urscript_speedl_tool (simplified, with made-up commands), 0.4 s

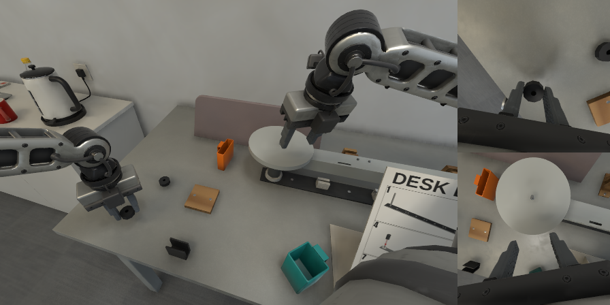R 152 267 337, -4 96 26, 98 -1 20, 54. L -256 436 266, 0 100 0, 85 0 52, 33. Base. Head -28 42. Camera 1244, 0 67 74, 100 0 0

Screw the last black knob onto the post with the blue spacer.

right: speedl(in_tool([0.063, -0.208, 0.079, 0.17, -0.16, -0.68]), a=5)
right: rq_move(130)
left: speedl(in_tool([0.000, 0.000, 0.000, 0.00, 0.00, 0.00]), a=5)
left: rq_move(197)
set_base([0.000, 0.000, 0.000])
set_head([0.00, 0.00])
